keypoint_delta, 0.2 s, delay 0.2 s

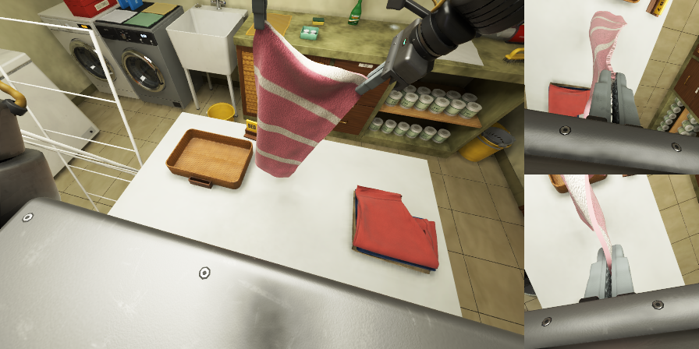R 228 262 398, -35 87 35, 42 -19 89, 3. L -4 159 462, 3 99 10, 26 -11 96, 4. Base. Head 15 58. Camera 789, 0 85 53, 100 0 0

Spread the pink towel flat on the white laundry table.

R502450524546519482539521475 L502508512502498504505499513 E500500
